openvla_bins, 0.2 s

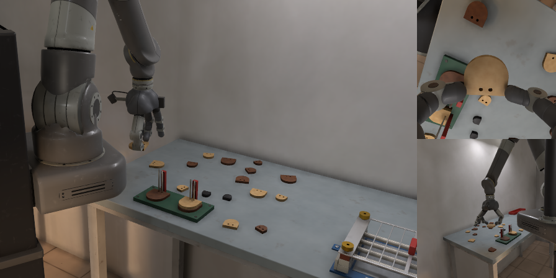R -197 16 1362, -4 93 35, 14 -34 93, 46, tips 0 -37 159, 30 107 170, 0 33 160, -30 107 170. Base. Camera 638, 5 -94 -35

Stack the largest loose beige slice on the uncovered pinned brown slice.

141 125 110 131 67 107 52 128 129 128 128 126 130 128 126 127 128 126 129 128 128 128
